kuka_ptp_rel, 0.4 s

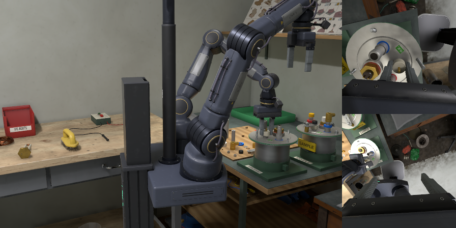R joints -18 17 16 59 -23 114 25, 413 -162 495, 0 0 -100, 0 -100 0, 110. L joints -13 31 17 104 -31 60 -44, 416 66 180, 0 0 -100, -100 3 0, 30. Torso joints 566. Base. Camera -293 -1360 655, 19 95 -25, 98 -20 -1

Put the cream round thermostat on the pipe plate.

L: PTP_REL {A1 0.04, A2 0.34, A3 -0.11, A4 0.05, A5 -0.11, A6 -0.29, A7 0.09}
L: GRIP(41.5)
